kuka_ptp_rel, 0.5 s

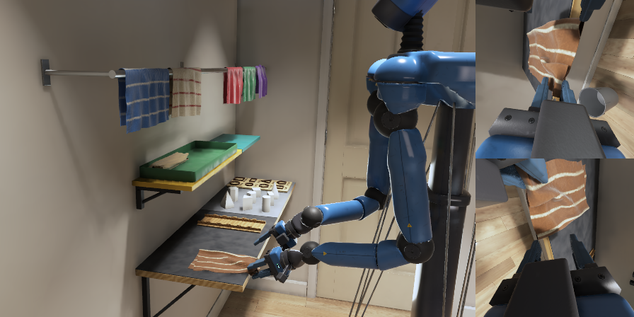R joints -43 -8 100 -37 -56 -36, 472 3 798, 77 4 -64, 64 -1 77, 60. L joints -17 -20 98 -22 -18 -61, 481 121 770, 87 -14 -48, -48 1 -88, 26. Torso joints 667. Base. Camera 213 1439 1468, 24 -95 -22, -97 -25 2

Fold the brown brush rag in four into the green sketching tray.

L: PTP_REL {A1 -0.52, A2 0.07, A3 0.28, A4 -0.89, A5 -0.53, A6 1.05}
L: GRIP(3.2)
